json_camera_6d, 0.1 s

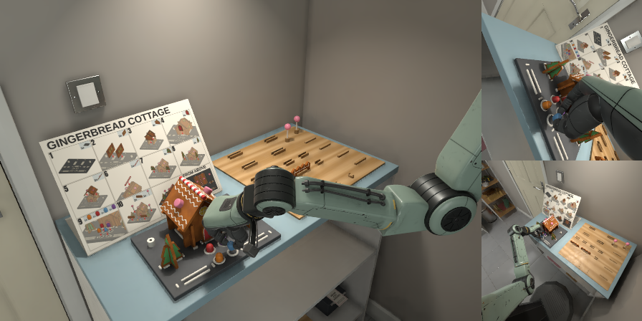R -25 192 831, 15 66 74, -90 -22 38, 4, tips 20 40 148, 22 72 150, 8 54 75, -13 52 67. Camera 631, -4 -87 -50
{"arm": {"position": [-0.025, 0.192, 0.831], "rotation": [-0.414, 0.720, -0.557, -0.898, -0.223, 0.379], "gripper": 0.004, "thumb": [0.020, 0.040, 0.148], "index": [0.022, 0.072, 0.150], "middle": [0.008, 0.054, 0.075], "ring": [-0.013, 0.052, 0.067]}}

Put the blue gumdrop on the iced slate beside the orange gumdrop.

{"arm": {"position": [-0.025, 0.195, 0.833], "rotation": [-0.414, 0.718, -0.560, -0.899, -0.224, 0.377], "gripper": 0.000, "thumb": [0.021, 0.049, 0.146], "index": [0.022, 0.062, 0.147], "middle": [0.008, 0.054, 0.076], "ring": [-0.013, 0.052, 0.067]}}
